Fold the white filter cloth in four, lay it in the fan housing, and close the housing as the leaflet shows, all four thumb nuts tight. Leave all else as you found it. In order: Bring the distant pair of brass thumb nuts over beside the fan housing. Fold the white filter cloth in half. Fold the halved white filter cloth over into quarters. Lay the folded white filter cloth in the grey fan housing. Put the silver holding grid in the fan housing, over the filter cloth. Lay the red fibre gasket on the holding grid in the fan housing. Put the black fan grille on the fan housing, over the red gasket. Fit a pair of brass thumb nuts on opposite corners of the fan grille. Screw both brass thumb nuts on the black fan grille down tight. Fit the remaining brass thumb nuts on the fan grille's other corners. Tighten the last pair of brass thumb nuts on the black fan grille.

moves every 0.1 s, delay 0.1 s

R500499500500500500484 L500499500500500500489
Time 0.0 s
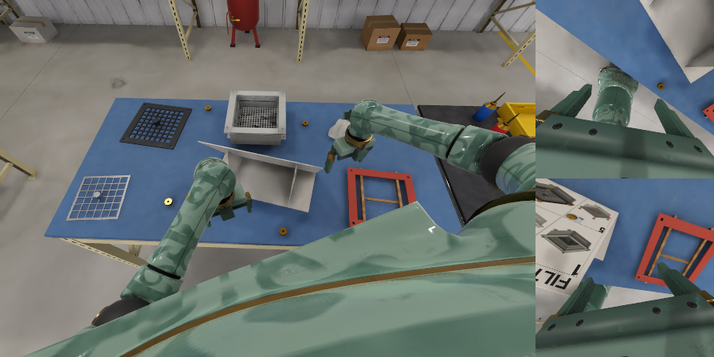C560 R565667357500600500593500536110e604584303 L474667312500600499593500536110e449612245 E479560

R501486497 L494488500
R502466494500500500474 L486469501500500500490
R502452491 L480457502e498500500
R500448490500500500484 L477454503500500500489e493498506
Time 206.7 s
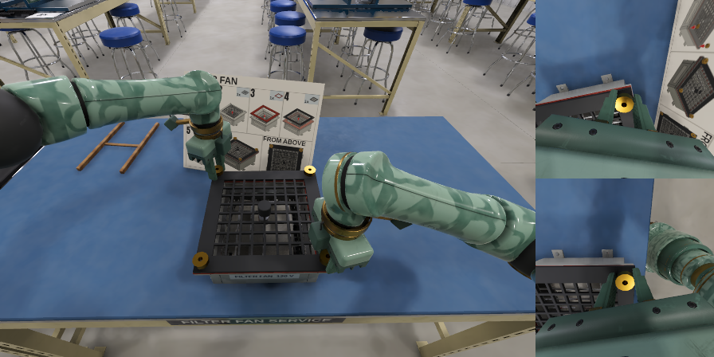C546 R531614301500600500505500400028e600578291 L469613360500600500557500582027e424543306 E500546

R502501501501555500500 L502501500499556500500
R502501503501555500500 L501501500499556500500e500509500
R501501503501555500500 L500501500499556500500
R501501504501555500500e502488504 L499501500499556500500
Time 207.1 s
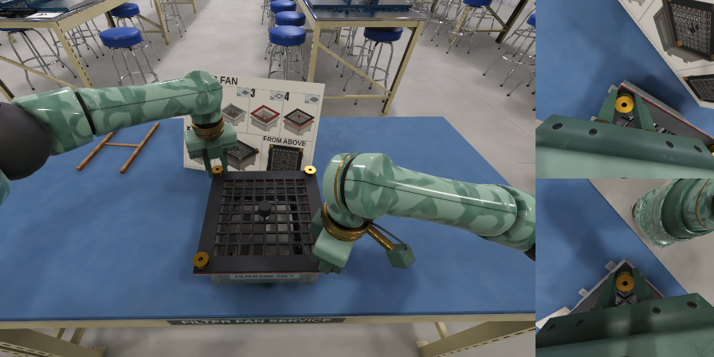C546 R531614301499600499433499426027e602572293 L470613361500600501599500516027e424548306 E500546

R501501504501555499500e502489504 L497501500499556500500
R501501503501556499500e501488504 L496501499499557500500
R501501503501556499500 L496501499499556500500
R502501502501555499500 L496501498499556501500
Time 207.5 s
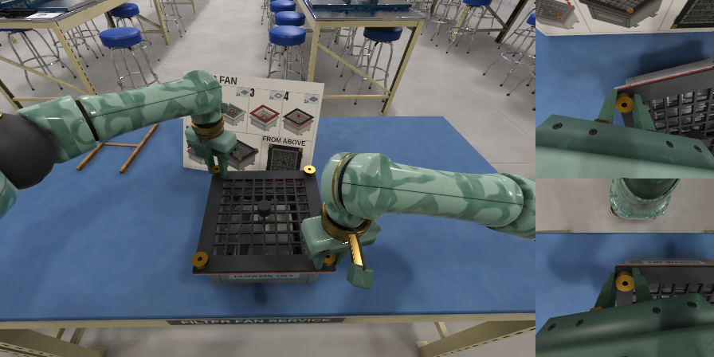C546 R530614300499600500400499496027e602566295 L470613361501600500579500439027e423552305 E500546

R503501501501555499500 L496501498500556501500
R505501501500555499500 L496500499500556501500
R505500501500555499500e503489501 L496500500500556501500
R505500502500556499500 L495500501500556501500
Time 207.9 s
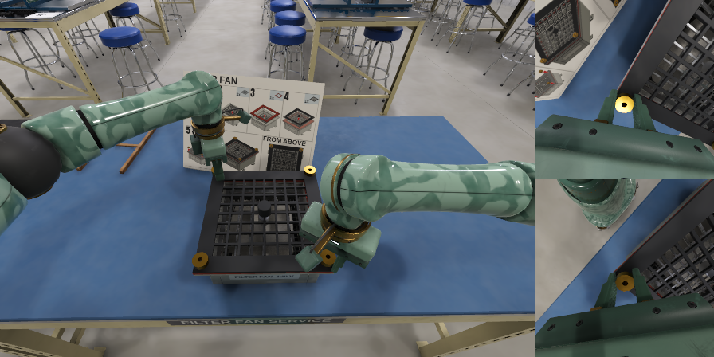C546 R530614300499600500427499568027e603561296 L471614360501600500510500400027e423556305 E500546

R505500502500555499500 L495500502500555501500e500505499
R505500502500555499500 L494500503501555501500e500504500
R505500501500555499500 L495500504501556501500
R505500501500555499500 L495500504501555501500
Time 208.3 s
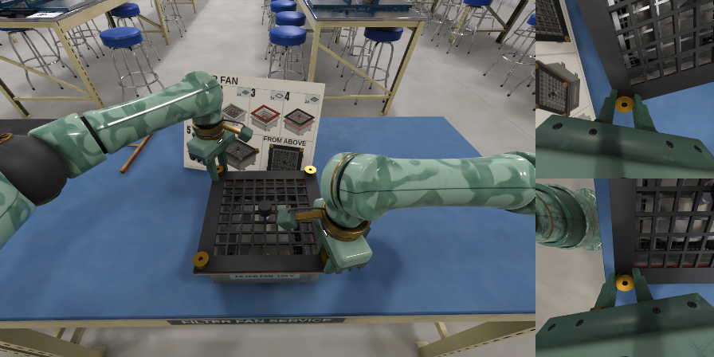C546 R530614301499600500497500600027e603556297 L470614360501600499435500424027e424559305 E500546

R504500500499555499500 L496500504501555501500
R504500500499555499500e499488502 L496500505501555501500
R504499500499555499500e499487502 L497498505501556500500
R504496499499555499500e499485502 L498496505502556500500
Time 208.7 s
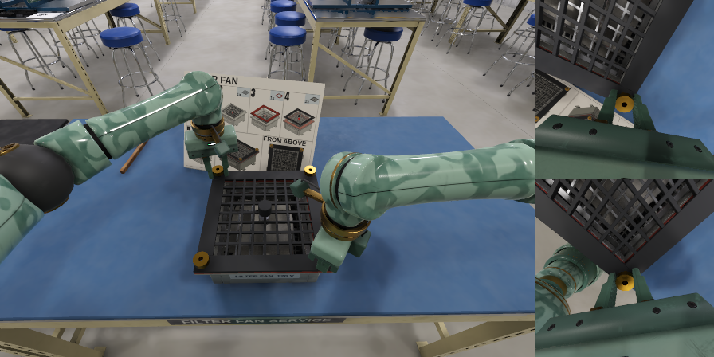C546 R530614302499600501569500572027e603551298 L470614360501600499400500495028e425562304 E500546

R504494499499555499500e500484501 L498494505502556500500
R503492499500555500500 L499492505502555500500
R503492499500544500500 L499491504502543500500
R503493499500522499500 L499492504501522500500
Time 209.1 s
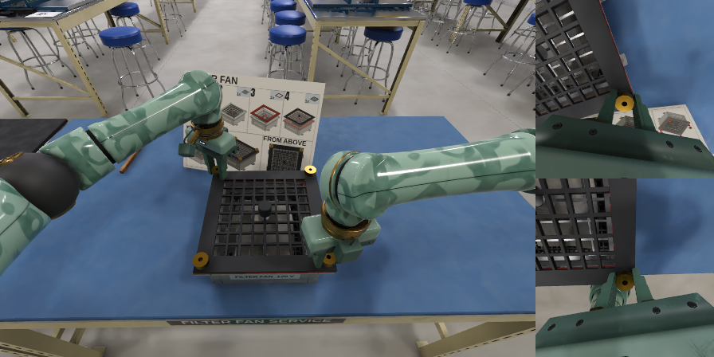C546 R530614301499600500600501503028e602545298 L470613360500600500426500567028e425564303 E500546

R503494500500507499500 L499493503
L499493503501501500500
hold
R502496500500487500517 L499495502501487500517
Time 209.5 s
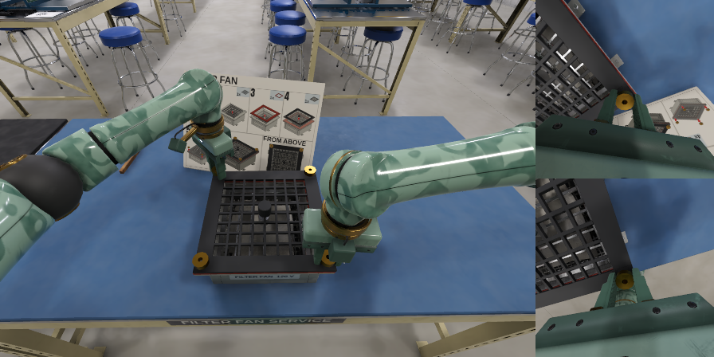C546 R531613301500600500600500492027e602545298 L470613360500600499434501575027e426565303 E500546

R502499500500464500500 L500498501501463500500
R501502499500448499500 L501504498501445500500
R500503499500442499500 L500503499501439500500
R499501499500441500500e501516498 L500500499500439500500
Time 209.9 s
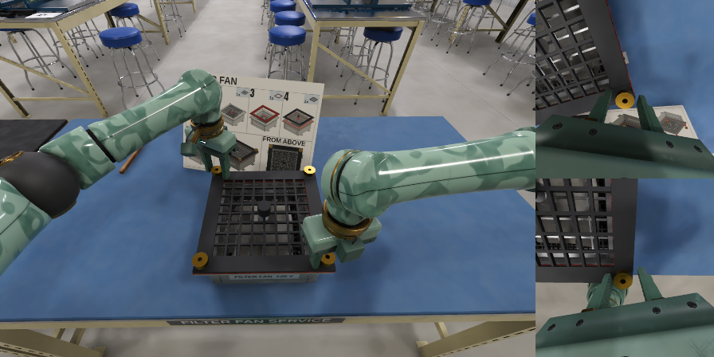C546 R531614301500600500589500545044e602549298 L469614360500600500404500527044e424563303 E500546

R500500499500441500500 L500499499500439500500
R501500499500442500500 L500499499500439500500
R500499500500442500500 L500499499500439500500
R499499500500441500500e500516497 L500500500500439500500
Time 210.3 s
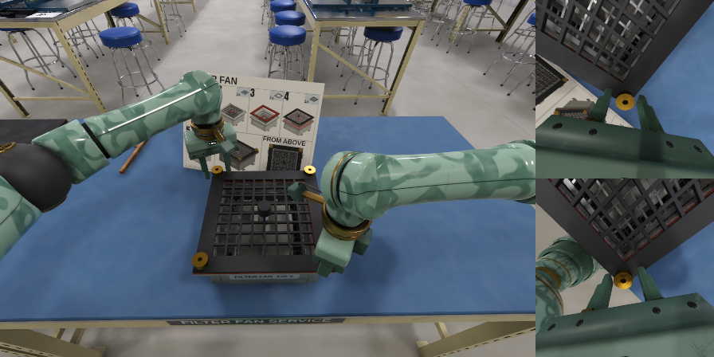C546 R531614301500600500524500597044e603554297 L470613360500600500418500442044e423559304 E500546

R500500499500441499500 L500499500500439500500
R500500499500441499500 L500499499500439500500e499487502
R500499500500441500500 L499499499500439500500
R500500500500442500500 L500500499500439500500
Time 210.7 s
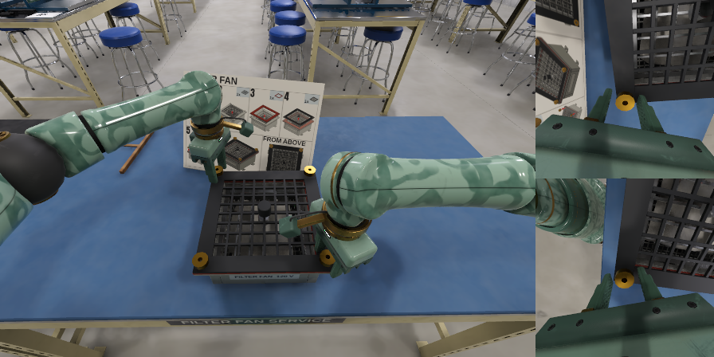C546 R531614301500600500442500581044e603561296 L469614360500600500494500400044e423555305 E500546

R500500499500442500500e499515497 L500500499500439500500
R499499499500441500500 L500499500500439500500
R499499499500441500500 L500499499500439500500
R500500500500441500500e498516495 L500498499500439500500
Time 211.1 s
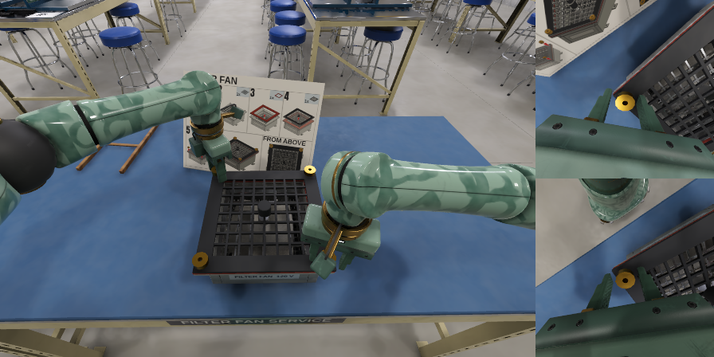C546 R531614301500600500400500509044e602566295 L469613360500600500574500433044e423550305 E500546

R500500499500442500500 L500499499500439500500
R500500499500442500500 L500499500500438500500
R500500499500442500500e496516495 L500500499500439500500
R500500500500441500500 L500499499500439500500
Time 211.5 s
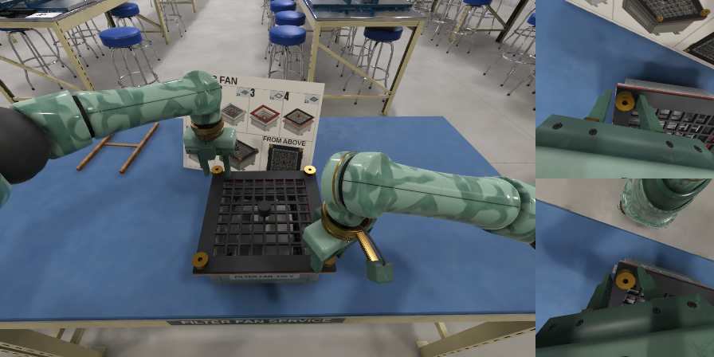C546 R531614301500600500428500431044e601573293 L469613360500600500599500517044e423546306 E500546

R500499500500441500500 L500499499500439500500e503486501
R500499499500441499500e494517495 L500499500500439500500
R500500500500441499500 L500500500500439501500
R500500500500468500460 L500500499500466500460
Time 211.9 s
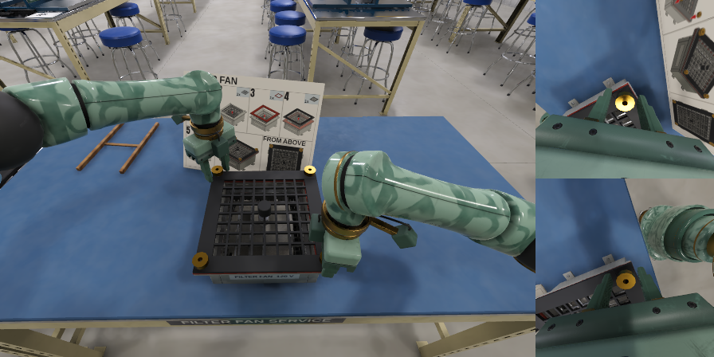C546 R531614301500600500506500400044e599580290 L470614360500600500549500587044e425541306 E500546

R500500500500514500460 L500499499500513500460
R500500499500549500462 L499499500500548500469
R500500500501561500500e505484506 L500499500500560499500
R500500501501563500500 L500499500500562499500
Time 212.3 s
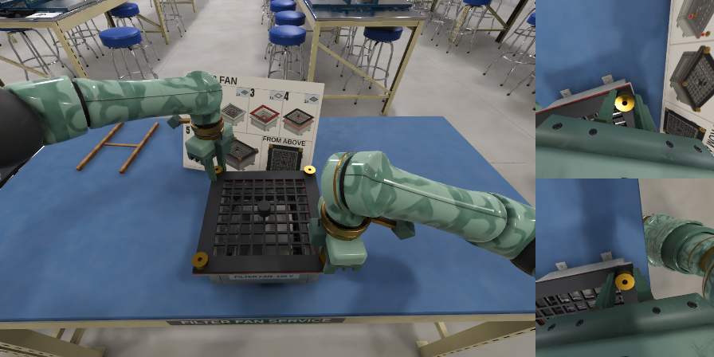C546 R531614301500600499481499402029e600576292 L470614360500600500568500573029e424544306 E500546

R500500501500563500500 L500499499500562500500
R501500501500562500500e504483505 L500499499500562500500e499508499
R501499501501562499500 L500499500499561500500
R501499501501563499500e502485504 L500499500499561500500
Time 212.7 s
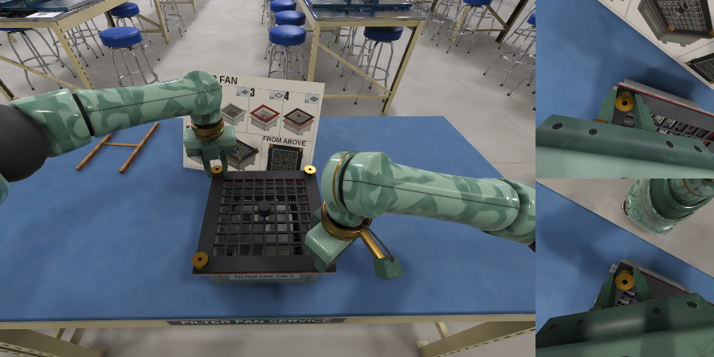C546 R531614301499600499412499453029e602569294 L470614360500600500600500491029e423548306 E500546

R501499501501563500500 L500499500500561500500
R501499501501562500500 L500499500500561499500
R501499501500562499500 L500499500500561499500
R502499501500563499500e501485504 L500499500500561500500
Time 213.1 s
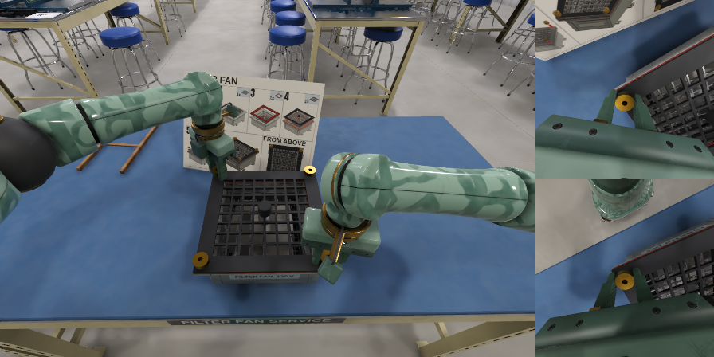C546 R530614301499600500408500540029e603563296 L470614360500600500556500417029e423553305 E500546

R502499501501563500500 L500499500500561500500
R501499500501562500500 L500499500500561500500
R500499500500561500500 L500498500500561500500
R500499500500561500500 L500498500500561500500
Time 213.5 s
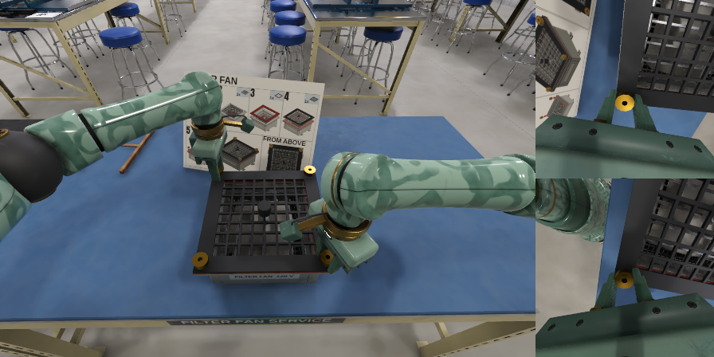C546 R531614301500600500475500597027e603557297 L470614360500600500470500404029e423558304 E500546

R500499500500562500500e498486503 L500498500500562500500
R500499501500562500500 L500498500500562500500e501505499
R500499501501562500500 L500498500500562500500
R500499501501561500500 L500498500500561500500
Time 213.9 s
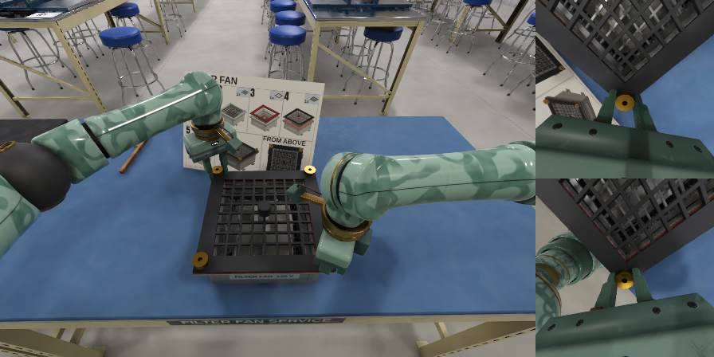C546 R531614301500600500560500580027e603551298 L470614360500600500407500464029e424561304 E500546

R501499502500561500500e498488502 L500498501500561500500
R501499502501562500500 L500498501500561500500
R501499502501562499500 L500498501500561500500
R502499502501548499500 L500498501500548500500
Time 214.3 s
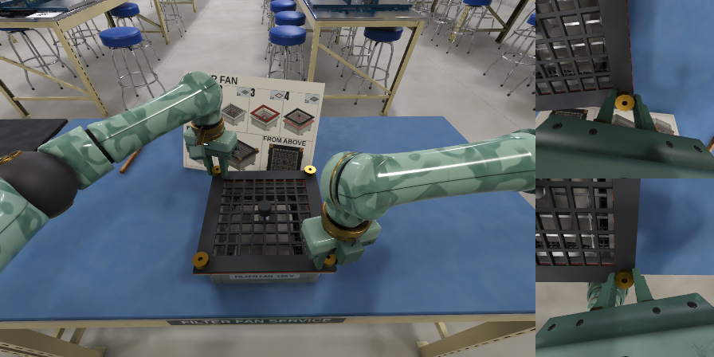C546 R530614300500600500600500503027e602545299 L470614360500600500414500550029e425565303 E500546

R502499502501524500500 L500498501500524500500
hold
hold
R502499502500475499517e502507499 L500498500500475500515
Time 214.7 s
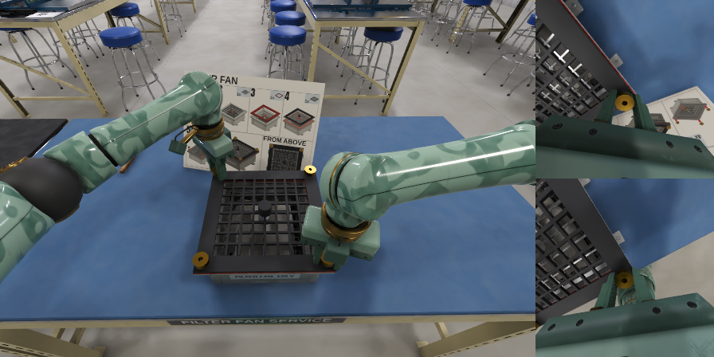C546 R530614300500600500596500471027e602543299 L470614360500600500434500576029e425565303 E500546

R502498502500450499500 L500497500500450500500
R501499501500439500500 L500497500500438500500
R500500500500439500500 L500500499500438500500
R500500499500439500500 L500500499500439500500
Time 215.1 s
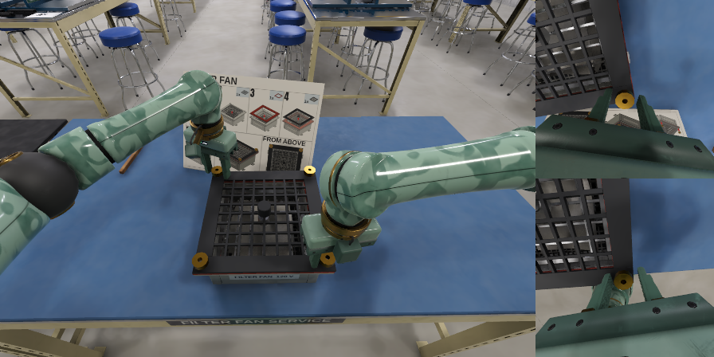C546 R531614301500600500593500538044e602549298 L469613360500600500401500517044e424562304 E500546

R500499499500439500500e501514498 L500500499500439500500
R500499499500439500500 L500499499500439500500
R500500499500439500500 L500499499500438500500
R499500500500439500500 L500500500500439500500e499487502
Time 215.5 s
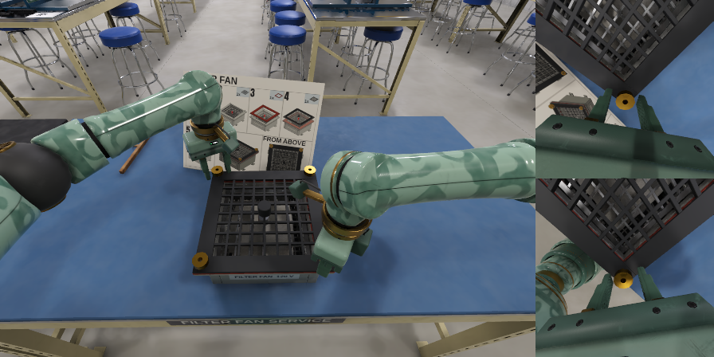C546 R531614301500600500529500596044e603554297 L470613360500600500425500434044e423559304 E500546

R499500500500439500500 L499500500500439500500
R500500499500439500500e499515497 L499499499500439500500
R500499499500439500500 L500499499500439500500
R500499499500439500500e499516496 L501499499500439500500
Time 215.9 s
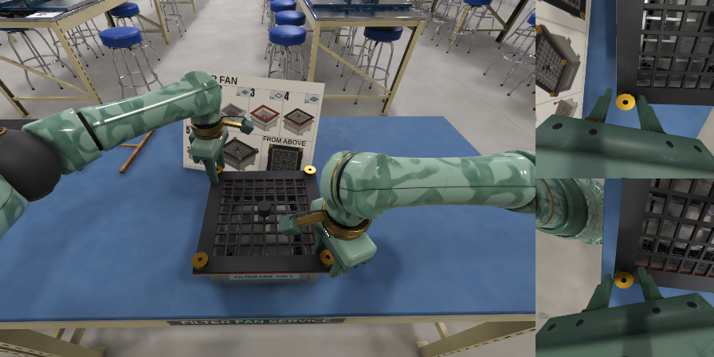C546 R531614301500600500443500582044e603560296 L469613360500600500506500400044e423554305 E500546

R500500500500439500500 L501499499500439500500
R500500500500439500500 L500500499500439500500
R500500500500439500500e497516497 L499500499500439500500
R500499499500439500500 L500499499500439500500
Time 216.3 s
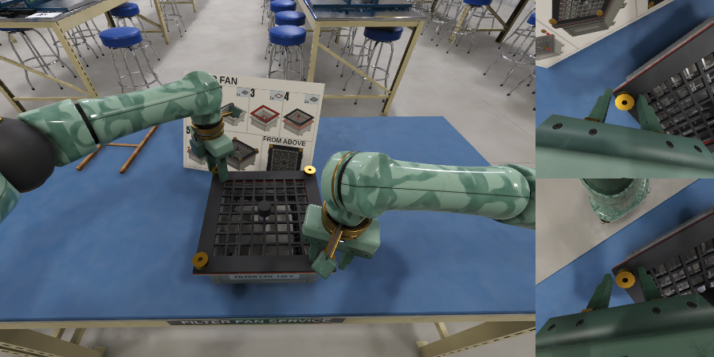C546 R531614301500600500400500507044e602567294 L470614360500600500581500442044e423550305 E500546

R500500499500439500500 L500499500500439500500
R500499500500439500500e496516495 L500499500500439500500
R500500499500439500500 L499499499500439500500
R499500499500439500500 L500500499500439500500
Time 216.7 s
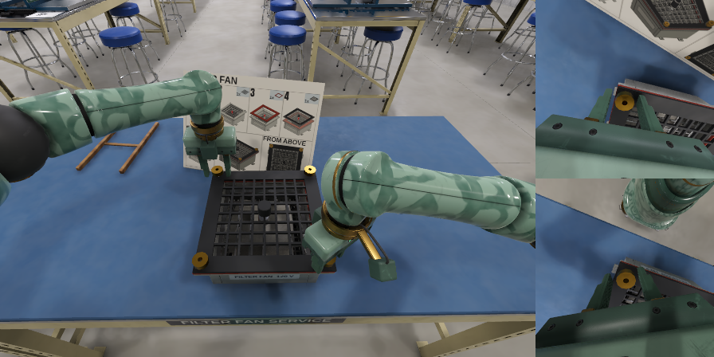C546 R531614301500600499432499427044e601573292 L470613360500600500596500527044e423546306 E500546

R500500499500439500500e494518494 L500500499500438500500
R500500500500439500500 L500500499500438501500
R500500500500448500460 L500499500500447501460e505486500
R500500499500489500460 L500499500500489500460
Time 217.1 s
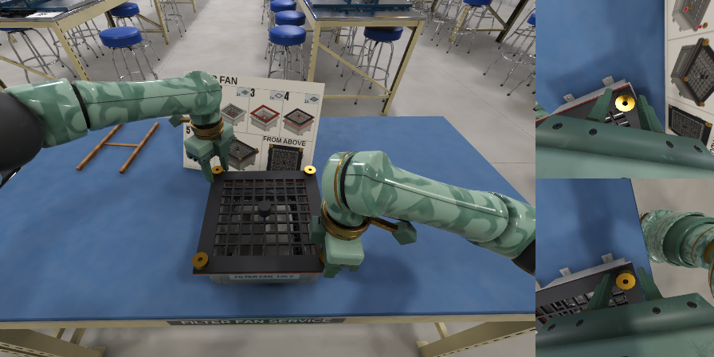C546 R531614301500600500513500401043e599580290 L470614360500600499540501592044e425541306 E500546

R500500500501533500470 L500499500500534499460
R500500500501557500500e505484506 L500499499500557499500
R500500501500562500500 L500499499500561500500
R501500501500562499500 L500499499500561500500
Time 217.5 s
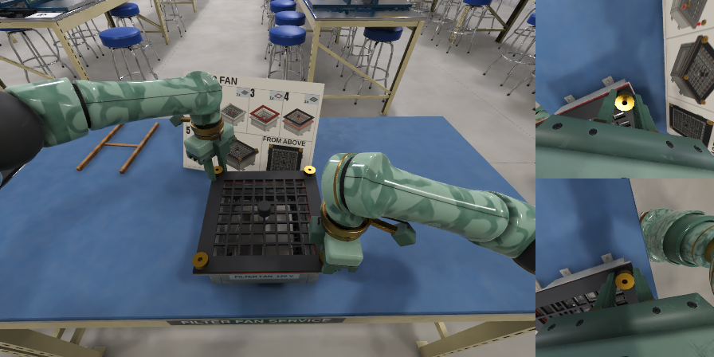C546 R531614301499600500469500405029e601575292 L470614360500600500576500565029e424544306 E500546

R501499501501563499500e504483506 L499499500500561500500
R501499501501563499500 L500500500499562500500
R501500501501562500500 L500500500499561500500
R501500501501562500500 L500499500499561499500
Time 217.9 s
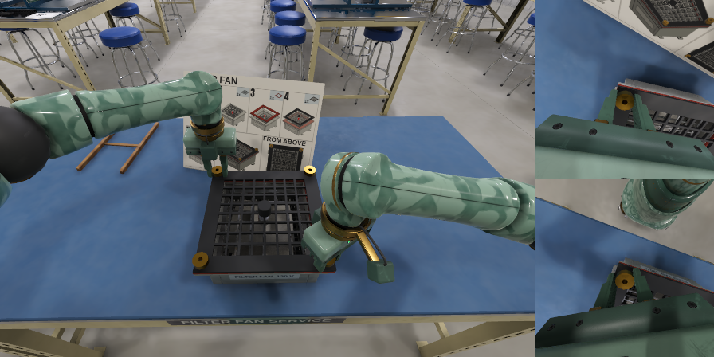C546 R531614301500600499406499465029e602568294 L470614360500600500598500480027e423550306 E500546

R501500501500562499500e502485504 L500499500500561499500e499507499
R501500501500562499500 L500499500500561500500
R502500501501563499500 L500499500500562500500
R502500501501563499500 L500499500500562500500
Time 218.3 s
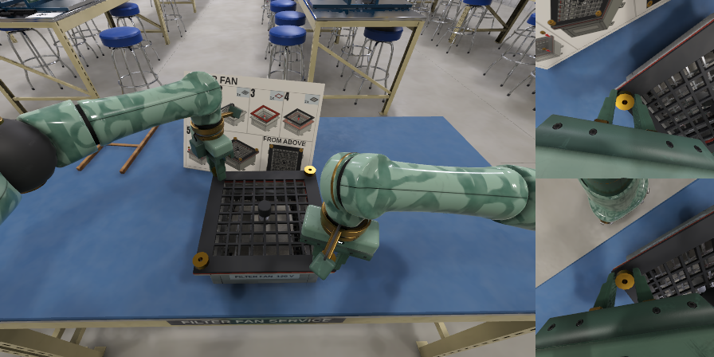C546 R530614301499600500414500551029e603562296 L470614360500600500546500411027e423554305 E500546

R502500501500562500500e501487503 L500499500500561500500
R502500501500562500500 L500499500500561500500
R502500501501563499500 L500499500500562500500
R502500501501562499500e498486503 L500499500500561500500
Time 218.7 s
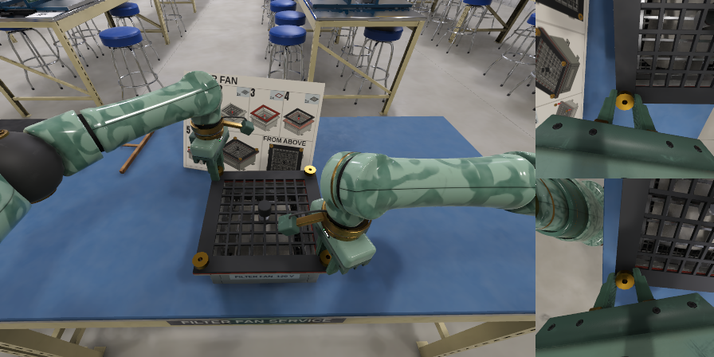C546 R530614301499600500486500599029e603555297 L470613360500600500459500409027e423558304 E500546

R502500501500562500500 L500499500500561500500
R502499501500562500500 L500499500500561500500
R502499500500562500500 L500499500500561500500
R502499500501562499500e499486502 L500499500500561500500
